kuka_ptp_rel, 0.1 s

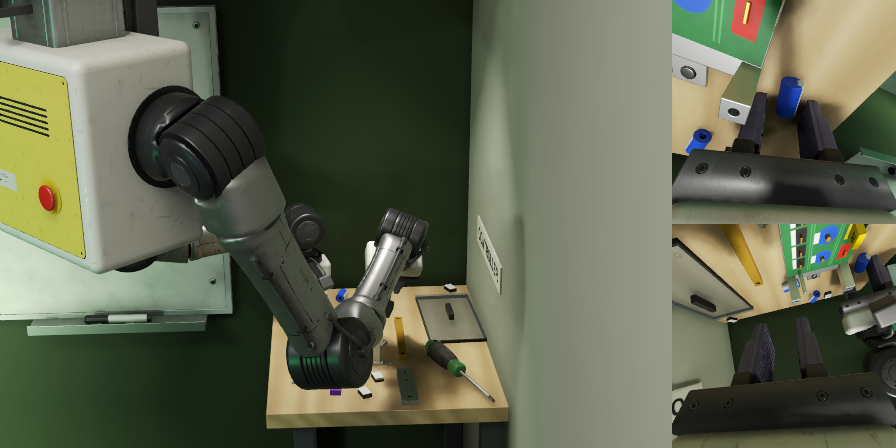R joints 22 6 -23 89 35 -71 -22, 570 -46 121, 38 53 -76, -74 67 9, 25. L joints 31 11 -36 69 26 -90 86, 546 145 13, 0 0 -100, -85 52 0, 34. Torso joints 512. Base. Camera -758 -1237 884, 67 66 -34, 70 -72 -2

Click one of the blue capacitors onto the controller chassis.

L: GRIP(11.2)
